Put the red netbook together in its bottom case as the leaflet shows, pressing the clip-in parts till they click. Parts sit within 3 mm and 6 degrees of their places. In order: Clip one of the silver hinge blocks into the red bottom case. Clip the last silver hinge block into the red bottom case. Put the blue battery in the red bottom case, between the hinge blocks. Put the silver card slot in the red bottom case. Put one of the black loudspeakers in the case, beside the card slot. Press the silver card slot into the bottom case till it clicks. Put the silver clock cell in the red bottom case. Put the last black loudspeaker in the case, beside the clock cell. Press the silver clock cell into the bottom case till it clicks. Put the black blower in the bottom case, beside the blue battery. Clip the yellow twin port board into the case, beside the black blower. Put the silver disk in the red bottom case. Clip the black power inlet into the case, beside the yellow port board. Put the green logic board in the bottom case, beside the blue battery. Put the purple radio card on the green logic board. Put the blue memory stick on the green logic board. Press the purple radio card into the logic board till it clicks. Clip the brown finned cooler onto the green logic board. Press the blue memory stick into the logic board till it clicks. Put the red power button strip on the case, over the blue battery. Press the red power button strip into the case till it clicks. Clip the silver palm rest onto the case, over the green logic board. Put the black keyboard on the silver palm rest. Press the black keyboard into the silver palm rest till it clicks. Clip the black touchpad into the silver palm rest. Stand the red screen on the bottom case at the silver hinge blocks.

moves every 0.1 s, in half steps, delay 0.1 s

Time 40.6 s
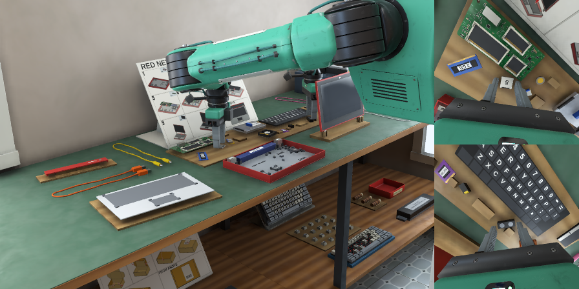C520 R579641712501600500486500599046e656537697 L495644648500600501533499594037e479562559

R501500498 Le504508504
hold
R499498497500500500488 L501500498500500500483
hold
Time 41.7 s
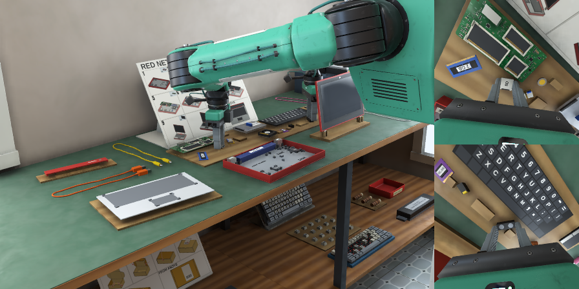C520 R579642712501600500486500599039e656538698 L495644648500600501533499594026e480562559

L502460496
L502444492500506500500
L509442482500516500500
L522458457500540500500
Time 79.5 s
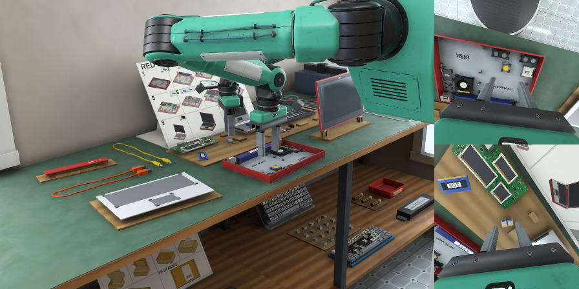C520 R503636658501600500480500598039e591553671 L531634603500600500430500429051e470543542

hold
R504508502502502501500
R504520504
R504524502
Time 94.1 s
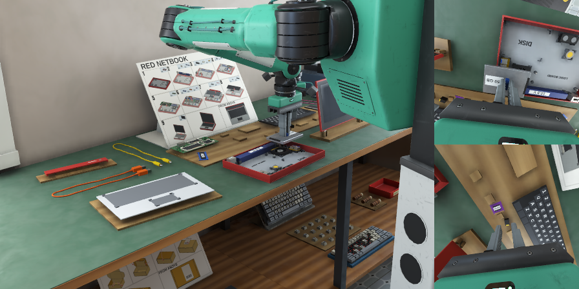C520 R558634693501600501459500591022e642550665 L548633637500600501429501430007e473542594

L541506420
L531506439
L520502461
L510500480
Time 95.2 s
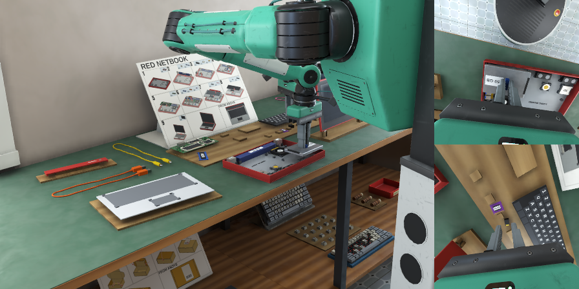C520 R558634693501600501459500591022e642549666 L558635617500600500429500429007e475545595

hold
hold
R503504499500502500500 L496510498501498498500
R503510499 L494520499
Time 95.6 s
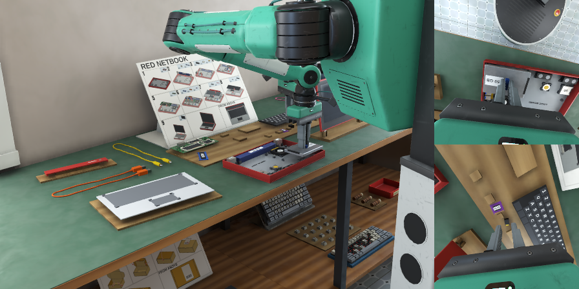C520 R558634693501600501460500591022e642549666 L558636618500600500430500429007e475546595

R503518499 L494522499
R502520501 L498518499
R503520499 L501516498
R501516498 L503514499
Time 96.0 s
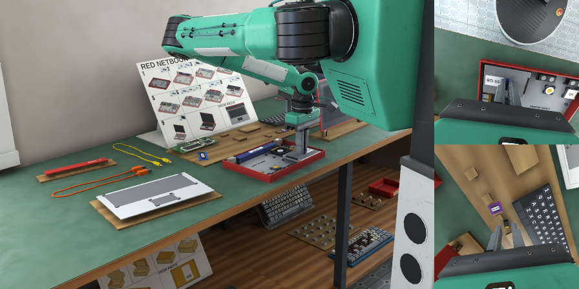C520 R558638693501600501460500592022e641552665 L557641618501600500430501429007e475549594

R501512498 L501512498
R501510498 L500510500
R501508498 L500504500
R501508498 L500502500
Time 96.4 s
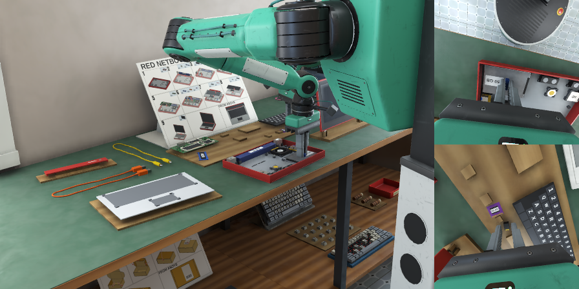C520 R559641693501600501460500592022e640553665 L557642618501600500430501429007e475550594

hold
hold
hold
R501498498500502500478
hold
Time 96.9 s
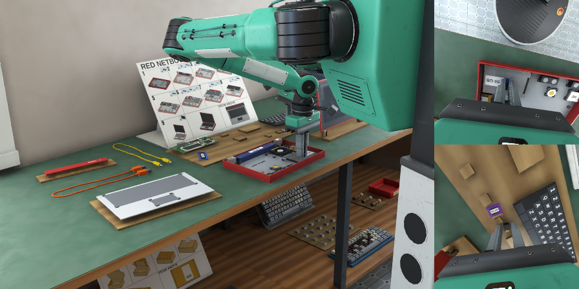C520 R559642693501600501460500592022e640554665 L557642618501600500430501429007e475550594

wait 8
L501498498
hold
hold
hold
L501500498500500500510
L500500500500500500508
hold
hold
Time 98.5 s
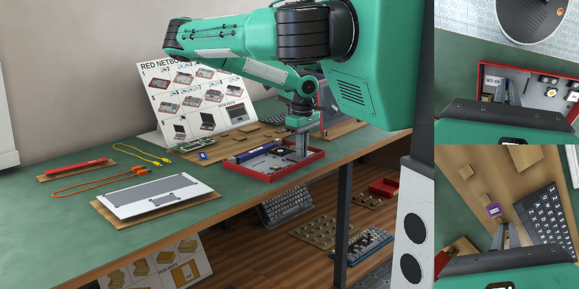C520 R559642693501600501461500592011e640554665 L557642618501600500430501429007e475550594

R500498500
hold
hold
hold
L502492496
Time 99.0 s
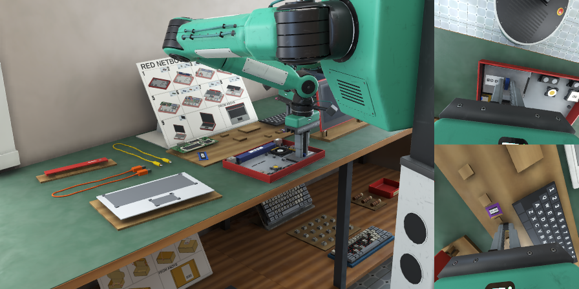C520 R558642693501600501461500592011e640554665 L557642618501600500430501429015e475550594

L502472496
R501490498 L493454501502494501521
R503470499 L476450508500476500500
R501452494500498500500 L453458514500452500500
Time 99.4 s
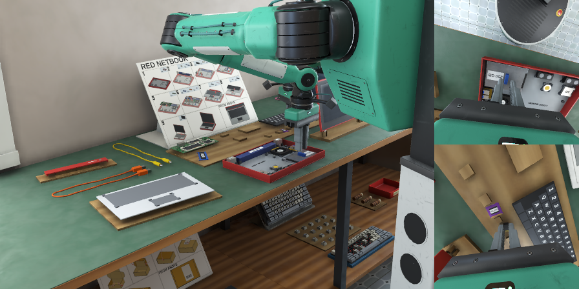C520 R559641693501600501461500592011e640553665 L556636618501600501433501426025e473547594

R497442483500496500500 L425478520500426500500
R492450462500492500500 L407496525500410500500e447498442
R484474429500486500500 L401504528500404500500
R480500402500480500500 L400504530502404501500
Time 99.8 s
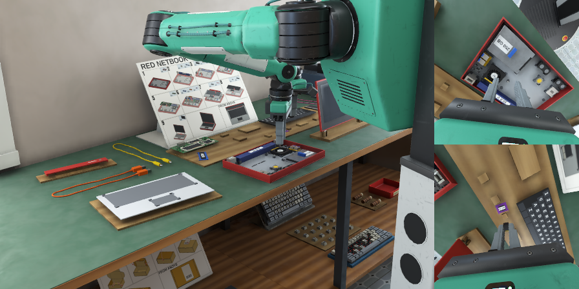C520 R557630685501600501455499589011e643547666 L536632624501600501492501400036e461544580

R477512394500478500500 L401504528499404502500
R478512393497478501500 L402504529499404502500
R478514393497478501500 L402504529500404500500e476506459
R478514397499478502500 L402504529502406501500e479502462
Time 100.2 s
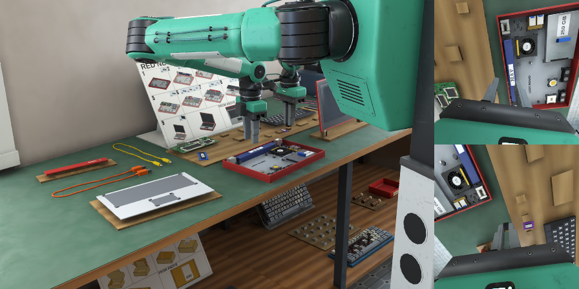C520 R552633663501600501441499581011e639548665 L514634631500600500560500420036e453546568

R481512405500480500500 L402502529502406501500e483506467
R486508421500484500500 L402502529500404500500e487506473
R490506444498488499500 L402504529500404500500e490506479
R495504466498492499500 L404502530499404502500e494506486
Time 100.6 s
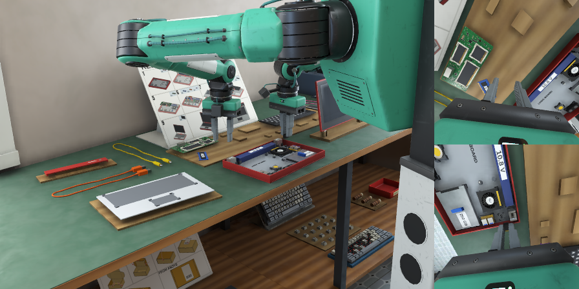C520 R548636646501600501431500572011e633550664 L493635637501600500598499480036e449547561

R499500484 L406502531499404502500e496508489
L407502529502408501500e498508495
L416502525502418501500
L431500521502430501500
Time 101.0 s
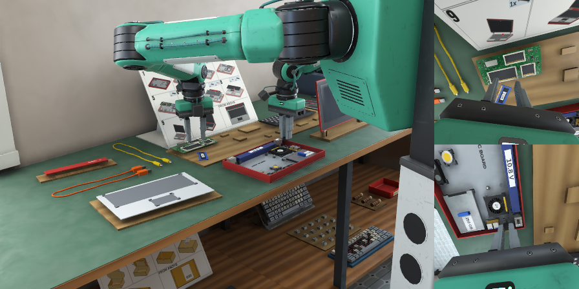C520 R547636644501600501430500571011e632550664 L472636643501600500589499546036e448548559

L452498516500450500500
L470498510500470500500
L488498505501486503500
L500498500
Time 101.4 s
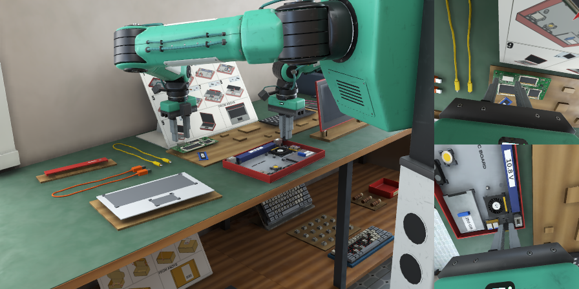C520 R547636644501600501430500571011e632550664 L464637646501600500573499568036e449549559

hold
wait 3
L504496500
hold
hold
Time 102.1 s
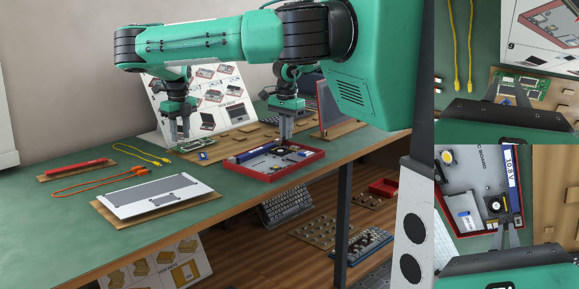C520 R547636644501600501430500571011e632550664 L464636646500600500573500568036e449549559

hold
R503510499502498501500 L502500501
R504520500 L502502501
R504522500 L501504503
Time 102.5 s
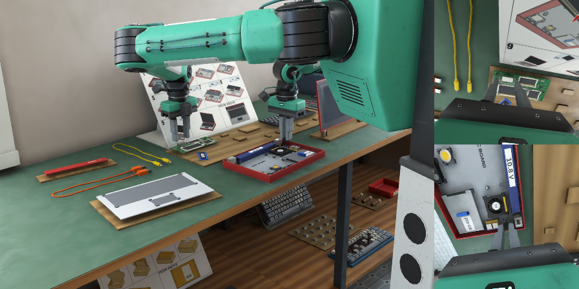C520 R548638644501600502429499571011e632551663 L465637646500600500573500568036e449549559

R503520499 L501506503
R501516498 L501506503
R501514498 L502506501
R503516499 L502504501
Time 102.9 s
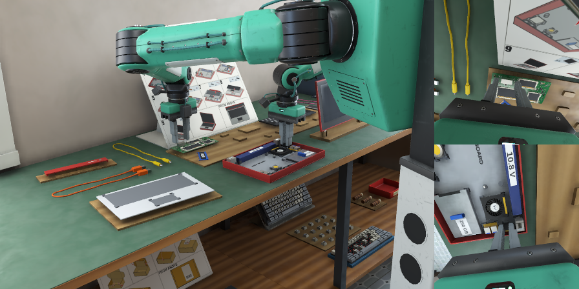C520 R548642644501600502429499571011e631553663 L464638647500600500573500568036e449550560

R503522499 L503504499
R503530499 L503506499
R503538499 L500508500
R503540499 L499508502
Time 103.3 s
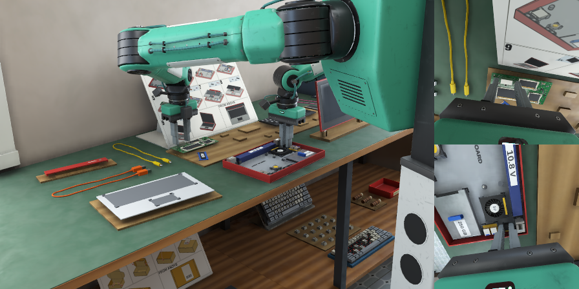C520 R548643644500600502429499571011e631554663 L465640647500600500574500568036e450551561

R504536500 L501506503
R504520500 L501504503
R503502499 L499502502
R503498499500500500510e497492501 L500500500500500500483
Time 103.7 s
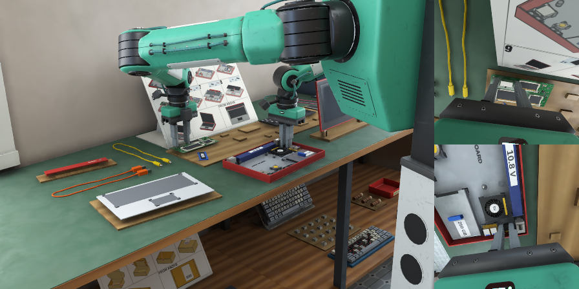C520 R548643644501600501429500571011e631554663 L464642647500600500573500568036e450552561

R503498499500500500504
hold
L504494497
hold
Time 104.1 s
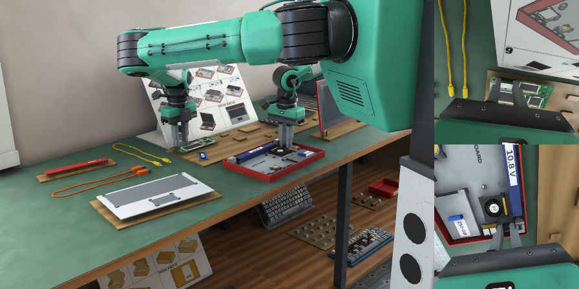C520 R548643644501600501429500571015e631553663 L464641647500600500573500568025e450552561

hold
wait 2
R503476499 L503476499e500488500
R504454502499500502525 L505456498e497478501
R504442513499502502500 L517446488e494474495
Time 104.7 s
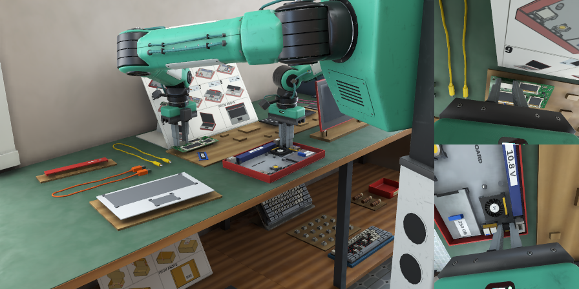C520 R547640644501600501429500571017e632550664 L464638647500600500573500568025e449549560

R506446532500504500500 L531452473500500500500
R507468566500508500500 L553470457
R508494594500512500500 L575496441
R511510606500514500500 L585510433498498499500
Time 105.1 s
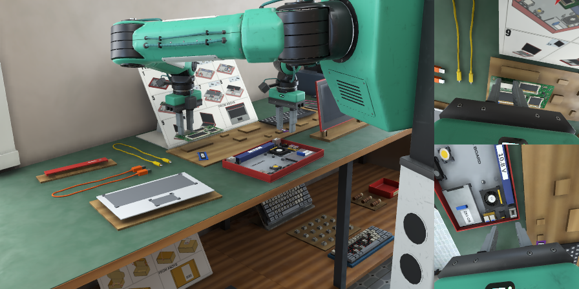C520 R548632655501600501432500574040e636547665 L473631640500600501573499568025e446546554

R512512609502514501500 L586512432e494506481
R510510599502514501500 L585512429499498497500e495504484
R508508585502512501500 L585512429e496506487
R507506562500508500500 L587512430498498499500e498510495
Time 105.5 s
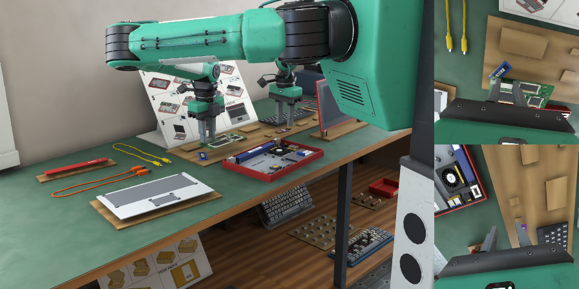C520 R550634675501600501440500580040e637548665 L489633628500600501573499569025e445546550

R506502541500506500500 L585510433498496499500e503514504
R504502522 L578510439e504514506
L567508447
R501498498502500501500 L549506460
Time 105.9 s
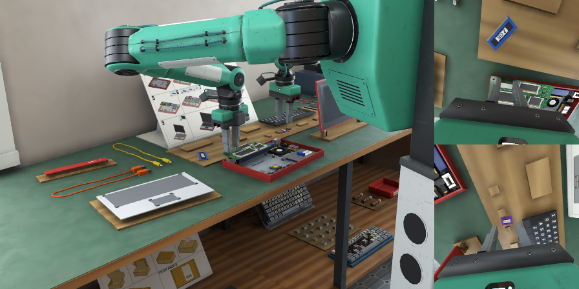C520 R551635685501600500444500583040e636550665 L508636612501600501571499570025e445550550

L534504472
L518500487
hold
hold
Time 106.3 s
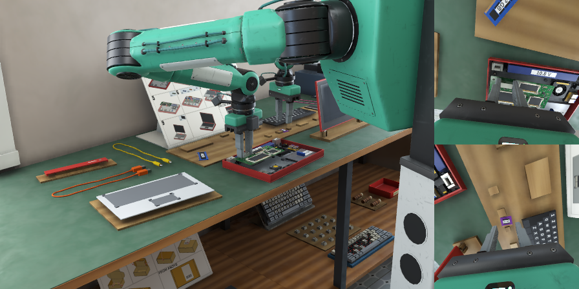C520 R551635685501600501444500583040e637550665 L514637608501600501571499570025e446551551

L501498498
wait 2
R503502499 L497500501501496503500
R503508499500498500500 L494504504501492503500
R504514497 L496508503
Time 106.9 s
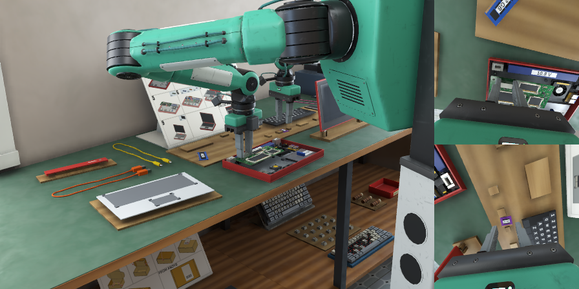C520 R551636685501600501443500582040e636550664 L513637608500600501570499572025e446551551

R504518497 L499512502
R503520499 L503512499
R503518499 L503510499
R503514499 L503510499
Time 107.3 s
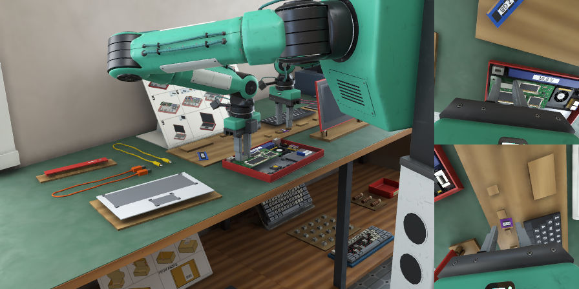C520 R551639685501600501443500582040e636552664 L513640608500600501568499573025e446552551

R501512498 L503510499
R501510498 L503512499
R503508499 L501514498
R503506499 L503506499
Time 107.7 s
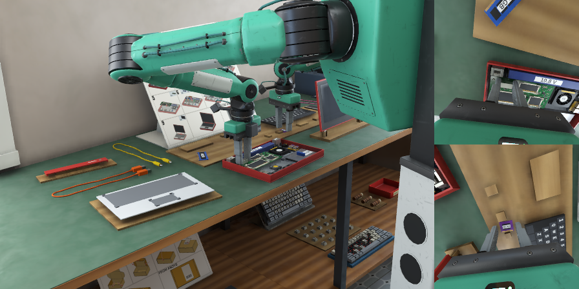C520 R551642685501600501443500582040e635554664 L513643608500600501568499573025e447554551

R503506499 L501502498
hold
hold
R501500498500500500483
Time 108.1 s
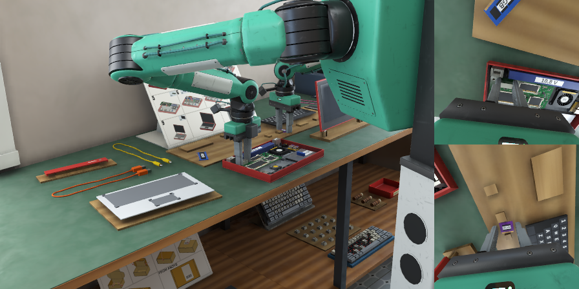C520 R551644685501600500443500582040e635555663 L513643608500600501569499573025e447554551

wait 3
L503500499
hold
hold
L503500499500500500510
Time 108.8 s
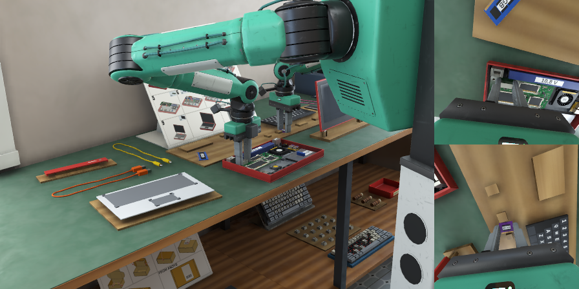C520 R551644685501600500443500582029e635555663 L513643608500600501569499573025e447554551

L501500498500500500506
hold
hold
R503488499 L503486499
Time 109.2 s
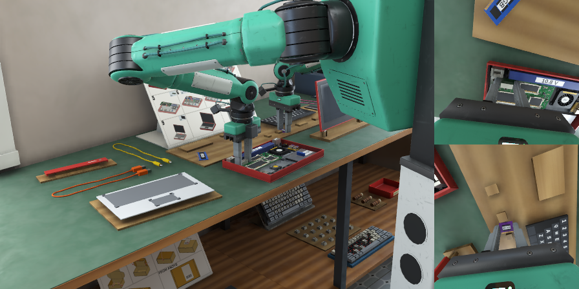C520 R551644685501600500443500582029e635555663 L512643608500600501569499573031e447554551

R503470499 L503468499e498480504
R500450496500502500500 L499454502500506500540
R500440487500506500500 L496450504500520500540
R493448465500520500500 L483458512500540500534
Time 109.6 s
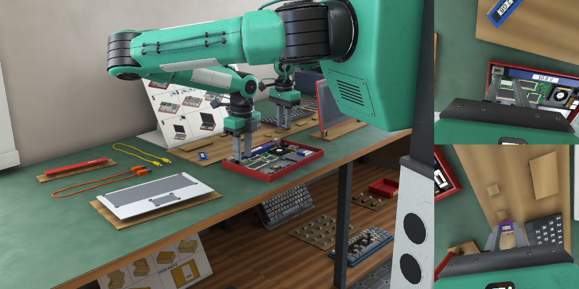C520 R551637684501600500444500583029e637550665 L512636609500600501571499570055e445549550

R484474434500538500500 L470476519500566500500
R476494410500550500500 L461492525500584500500e498480499
R475506400498556499500 L458502526500590500500e500478504
R476510398497560501500 L457504527500592500500
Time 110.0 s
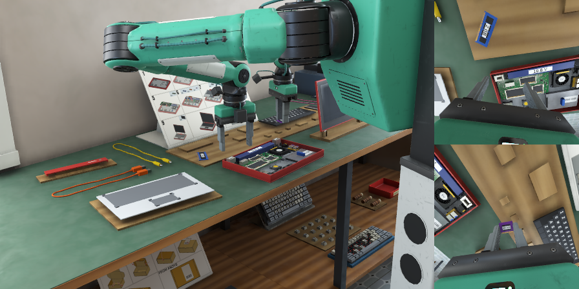C520 R547632672501600501465499594029e635548665 L506632612501600501594499534078e445546549

R476510398499560502500 L457504527499594502500
R476510398500560500500 L457504527501594503500
R474510397500560500500e454510485 L458504526502594501500e502492505
R473510399500560500500 L458506526500594500500e504490511
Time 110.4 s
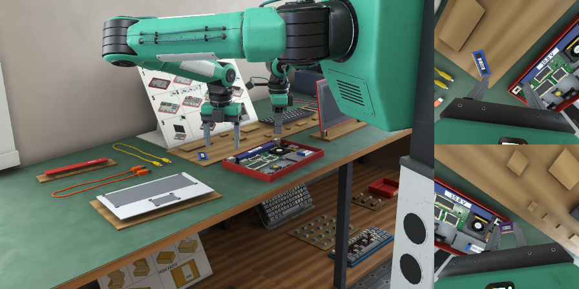C520 R541635648501600501515499599029e626550662 L495634619500600500591500458078e445543549

R475508400498560499500 L457504527500596500500e504494511
R478508406498556499500 L461504525502590501500e503498508
R480508416500550500500 L466502523502580501500e503500508
R482504433499540502500 L473500518502564501500e503498508
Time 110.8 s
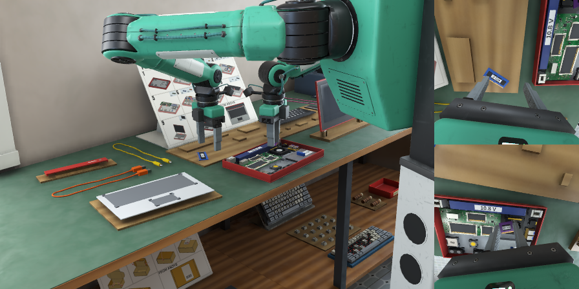C520 R536637629501600501551499586029e618553659 L487635624500600500550500414078e445541550

R489502452499528502500 L482500513502546501500
R497502471500518500500 L490500506500526500500
R500500487 L498498504500512500500
hold
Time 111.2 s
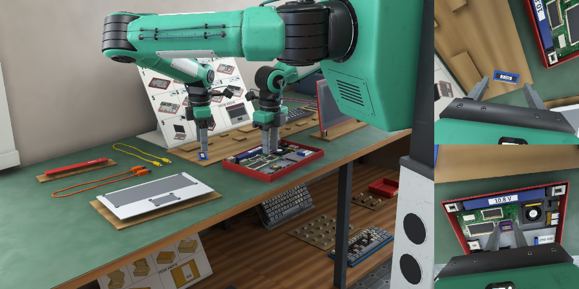C520 R532638618501600501569499572029e612556655 L482636627501600501516500401078e445541551

hold
hold
hold
R505508498 L501512498500498500500
R510518498 L502526496
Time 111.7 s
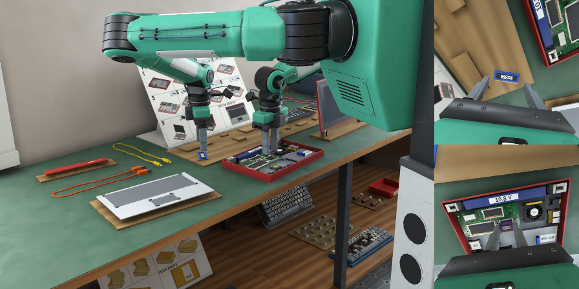C520 R532638618501600501569499572029e612556655 L482636628500600501515501401078e445542551

R508520497 L504532497
R504514497 L503528499
L503522499
R503502499 L503516499
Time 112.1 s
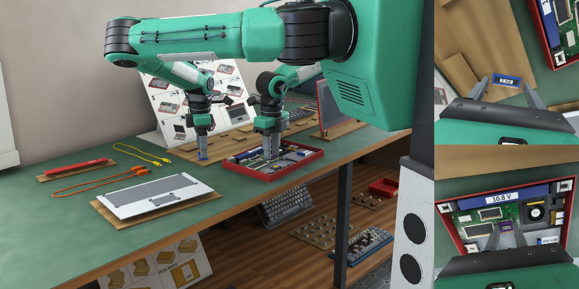C520 R533642618501600501569499572029e612558655 L482643627501600501516500401078e446545552

L503508499
hold
R503498499500500500510 L503500499499500502483
R503498499500500500505
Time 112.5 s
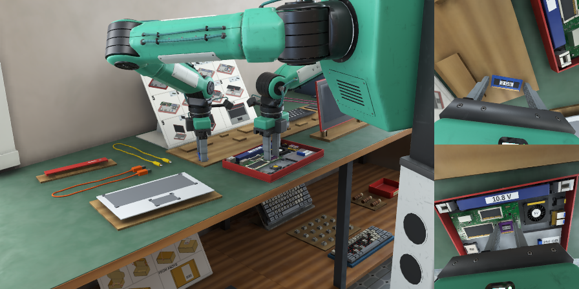C520 R533642618501600501569499572029e612558655 L482644627501600501516500401078e446545553

hold
hold
R503494499
R503488499
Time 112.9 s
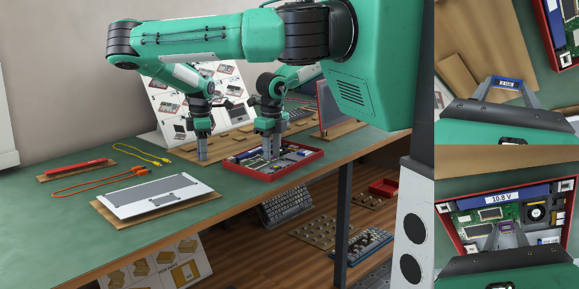C520 R534642618501600501569499572034e612558655 L482644628500600500516500401067e446545553

R501488498
hold
hold
hold
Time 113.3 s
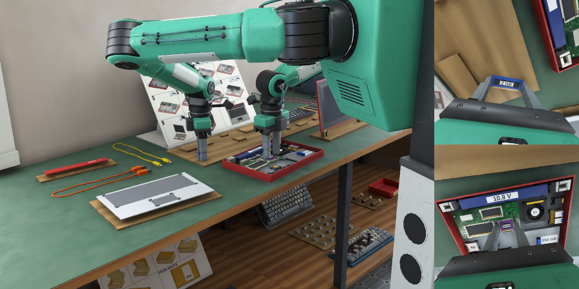C520 R533641617501600501569499572034e612557655 L482644628500600500516500401067e446545553

R503498499500500500466
hold
hold
hold
hold
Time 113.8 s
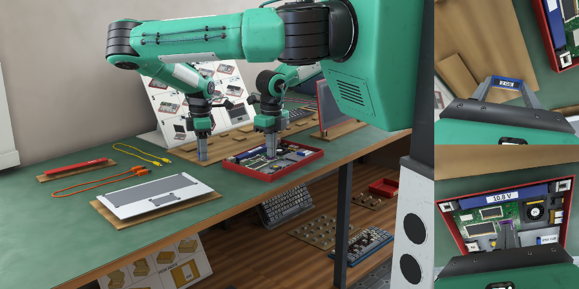C520 R533641617501600501569499572000e612557655 L482644628500600500516500401067e446545553

hold
R502506501
R503516499
R501524498
R501530498
